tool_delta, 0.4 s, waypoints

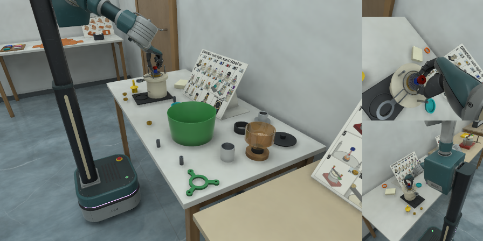R -173 402 1409, 0 100 -3, 72 2 69, 33, tips 15 24 125, 23 71 125, 6 71 125, -10 40 61, -22 40 55. Base. Camera 1333, -2 48 88, 100 4 0

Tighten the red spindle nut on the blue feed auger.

R499500499499501413499t500500500i501500501m500498501r500500502l500499504 B500500500
